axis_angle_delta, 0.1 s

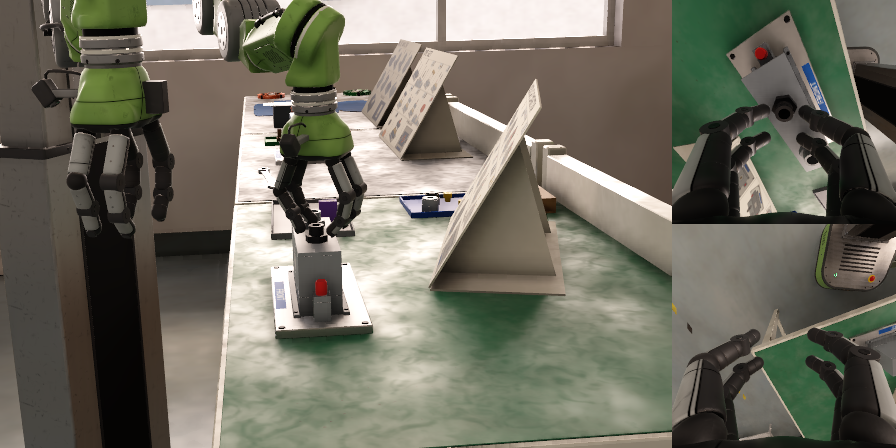R 316 -471 207, 0 1 -100, -11 99 1, 52, tips 18 -34 147, 18 34 146, -18 34 147, -18 -33 146. L 385 -130 123, 0 7 -100, -100 5 0, 31, tips 18 24 146, 18 -24 147, -18 -24 146, -18 24 147. Base. Camera 843 -1201 412, -37 90 -24, 93 37 -3

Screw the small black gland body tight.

right position: 0.0 0.0 0.0; gripper: 5.2; index: 0.0 0.0 0.1; middle: 0.0 0.0 0.0; ring: 0.0 0.0 0.0
left position: -0.6 0.0 0.0; rotation: 0.00 0.00 1.00 19.6; gripper: 3.1; thumb: 0.0 0.1 0.1; index: 0.0 -0.1 0.0; middle: 0.0 0.0 0.0; ring: 0.0 0.0 0.0
base: 0.0 0.0 0.0
